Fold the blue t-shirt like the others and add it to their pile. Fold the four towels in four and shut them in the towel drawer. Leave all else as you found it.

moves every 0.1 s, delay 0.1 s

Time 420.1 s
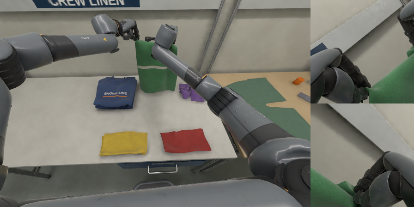C553 R518582425514585551523447582000t518537623i524552625m506554626r487548621e558578311 L474576423525585547460553425000t512460623i524449625m506444627r487452622e417534301 E495552

R495518506 L494516506
R498514497499500500500e502504497 L498514497
R500511488e510507496 L500512488499499501500
R502509480499500500500 L500510480
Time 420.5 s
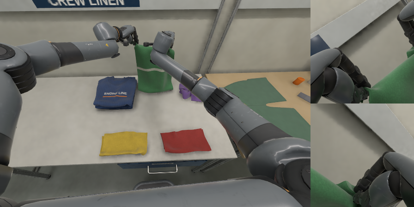C553 R517588425514585550523448582000t518537623i524552625m506554626r487548621e558580310 L473582423524585546461552424000t512460623i524449625m506444627r487452622e415541301 E495552

R503508474 L500508474499500501500
R502508471499500500500 L501507471
R502507471498500500500 L501507470499500501500
R502508472 L501508471498500501500
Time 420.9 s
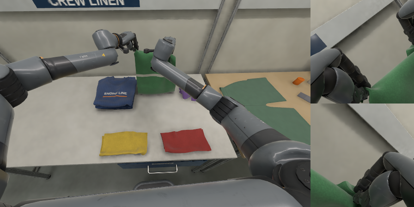C553 R517591413513586549523449583000t518537623i524552625m506554626r487548621e565587305 L473585411523586545460551424000t512460623i524449625m506444627r487452622e404549295 E495552

R502508474498500500500 L501507473e482503486
R502508476 L502507475498500500500
R502508476498500500500 L502507476498500501500
R502508476497501501500 L501508476498501501500
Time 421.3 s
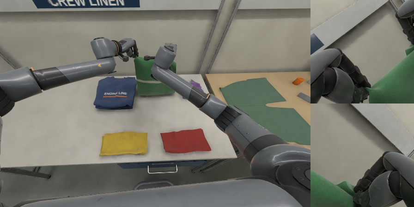C553 R518595402513587547523451584000t518537623i524551625m506554626r487548621e570593300 L473589400522587544460549422000t512460623i524449625m506444627r487452622e397551290 E495552

R502507476 L501507476498501501500
R501506477498500500500e510508491 L501506476498500501500
R502507477497500500500 L501507475497500501500
R502507476 L502507476497500501500
